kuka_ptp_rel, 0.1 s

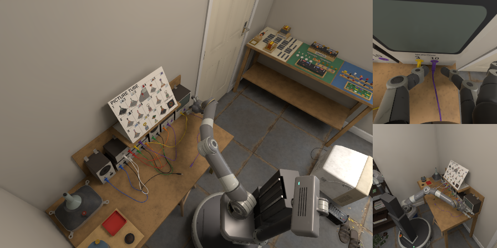R joints 39 61 -63 68 73 75 -8, 445 -742 85, 55 -38 -74, -56 -83 0, 28, tips 0 -27 177, 30 125 157, 0 25 180, -30 124 157. Torso joints 532. Camera 449 423 1460, 0 -59 -81, -99 -10 7

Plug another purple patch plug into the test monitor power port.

PTP_REL {A1 0.11, A2 0.25, A3 0.14, A4 -0.22, A5 0.18, A6 -0.18, A7 0.08}
GRIP(20.4)
